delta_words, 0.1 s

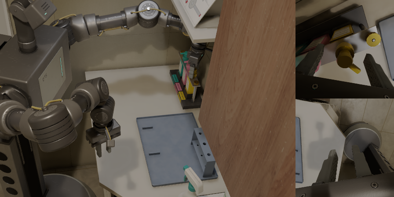R -93 1052 875, 0 100 0, -83 0 -56, 28. L 299 1142 1480, 0 100 0, -42 0 -91, 73. Base. Camera 1327, 4 67 74, 100 -6 0

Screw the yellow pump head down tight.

R right 0 tipaway 0 L right 0 ccw 26 B500500500
